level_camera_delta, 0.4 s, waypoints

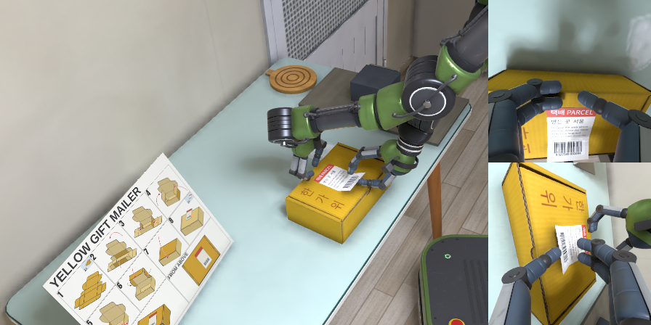R 145 996 1065, -77 60 22, -46 -77 44, 22, tips 0 -21 146, 12 19 146, -12 19 146. L 31 1034 1140, 6 100 8, 62 -10 77, 19, tips 0 19 129, 12 -18 131, -12 -16 129. Base. Camera 1114, -9 65 76, 99 14 0

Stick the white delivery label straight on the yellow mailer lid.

R496500498499472500499t500500500i500499500m500499500 L535495485500500500507t500500500i500500500m500487508 B500500500
